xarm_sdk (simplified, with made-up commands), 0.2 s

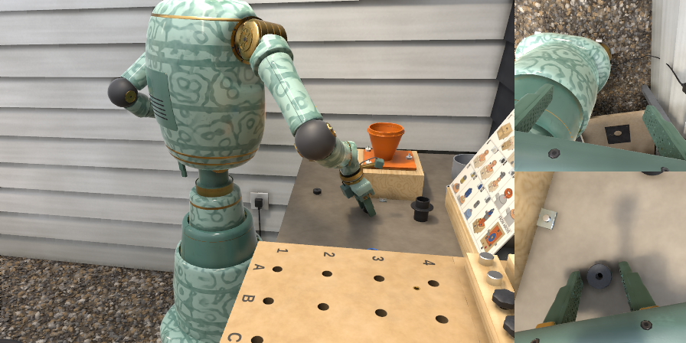R 335 -366 735, 41 -9 -91, -25 -97 -1, 45. L 44 266 728, 6 -10 -99, 91 40 1, 110. Base. Camera -575 -1261 1395, 47 79 -39, 85 -52 -4
right.set_servo_cartesian([335.0, -366.5, 735.5, -179.1, -25.1, -15.0])
right.set_gripper_position(345)
left.set_servo_cartesian([44.1, 266.3, 727.8, 179.2, 6.7, 113.8])
left.set_gripper_position(850)
base.move(0.0, 0.0, 0.0)

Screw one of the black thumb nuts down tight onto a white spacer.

right.set_servo_cartesian([334.9, -366.4, 735.1, -179.0, -25.3, -15.0])
right.set_gripper_position(92)
left.set_servo_cartesian([44.1, 266.4, 727.8, 179.2, 6.7, 113.8])
base.move(-0.2, -0.1, 0.0)
